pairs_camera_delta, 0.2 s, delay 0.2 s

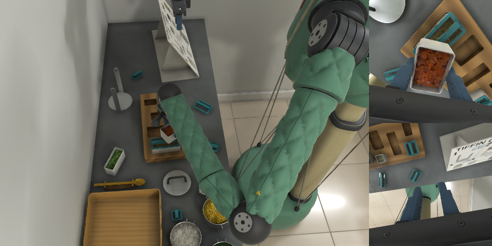R -23 -394 1300, 1 59 81, -14 -80 58, 30. L -51 26 1311, 1 59 81, -63 -62 46, 54. Base. Camera 2017, -1 -59 -81

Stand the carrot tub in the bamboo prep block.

R: position x=+0 y=+0 z=+0 | L: position x=-40 y=-28 z=+26 rotation rx=+0.3 ry=+10.0 rz=+14.0 grip=-7 | base forward=+0 left=+0 turn_left=+0.0
